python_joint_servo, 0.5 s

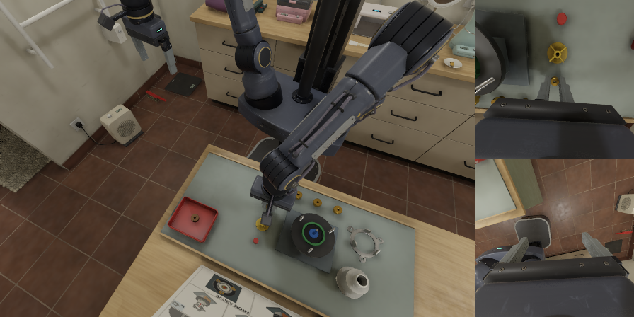R joints 8 1 6 85 -20 92 -3, 381 -337 280, 0 0 -100, 0 -100 0, 110. L joints -22 38 -13 94 -14 53 31, 489 131 39, 0 0 -100, 19 -98 0, 17. Torso joints 473. Base. Camera 722 190 662, -43 -32 -84, -57 82 -2
right.servo_j([0.137, 0.022, 0.096, 1.490, -0.352, 1.612, -0.057])
right.gripper.move(0.110)
left.servo_j([-0.386, 0.668, -0.234, 1.647, -0.248, 0.925, 0.546])
left.gripper.move(0.017)
torso.move(0.473)
base.move(0.000, 0.000, 0.000)

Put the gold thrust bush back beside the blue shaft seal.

right.servo_j([0.137, 0.023, 0.097, 1.489, -0.352, 1.612, -0.057])
left.servo_j([-0.350, 0.504, -0.243, 1.533, -0.248, 1.177, 0.427])
left.gripper.move(0.012)
